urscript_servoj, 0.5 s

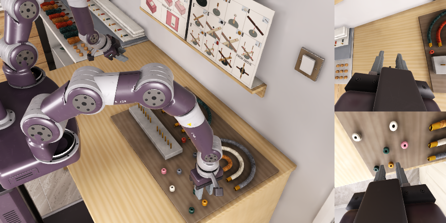R joints 31 53 19 80 1 27 -118, 442 -415 67, 0 1 -100, 100 -7 0, 31. L joints 14 22 29 120 0 -35 -34, 484 297 203, 67 18 -72, -18 -90 -39, 36. Torso joints 763. Base. Camera 36 -864 973, 37 64 -67, 86 -50 0
servoj([0.5404, 0.9245, 0.3380, 1.4046, 0.0234, 0.4754, -2.0634]) # right
rq_move(170) # right
servoj([0.2520, 0.3809, 0.5124, 2.0948, 0.0039, -0.6192, -0.6004]) # left
rq_move(158) # left
set_torso([0.763])
set_base([0.000, 0.000, 0.0000])

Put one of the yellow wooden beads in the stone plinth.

servoj([0.5606, 0.9596, 0.3204, 1.3581, 0.0083, 0.4986, -2.1447]) # right
servoj([0.2517, 0.3809, 0.5125, 2.0949, 0.0049, -0.6195, -0.6006]) # left
